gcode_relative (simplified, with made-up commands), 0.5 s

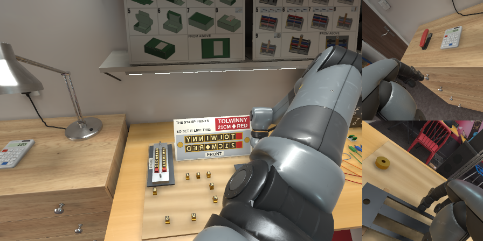R 123 -608 909, 0 0 -100, -59 81 0, 34, tips 15 11 124, 26 78 125, 6 44 66, -13 41 58. L 569 207 1182, 0 0 -100, -100 0 0, 96, tips 17 13 122, 29 -106 123, 6 -107 125, -18 -107 121. Base. Head -51 38. Camera 105 -69 1493, 50 -61 -61, -78 -63 0

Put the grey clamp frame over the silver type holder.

T1 G91 G1 X8.3 Y22.1 Z64.5 A0.1 B0.1 C-8.9 S18.9
T1 M100 (middle) 0.0 1.0 -1.4
T1 M100 (ring) -0.1 1.3 -1.1
